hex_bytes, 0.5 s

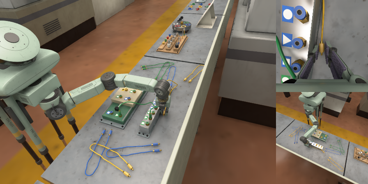R 88 867 850, 7 97 22, 96 0 -28, 18. Base. Camera 893, -6 63 77, 100 9 0

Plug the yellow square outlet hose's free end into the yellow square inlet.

7FB8037FD800800800FFF800800800
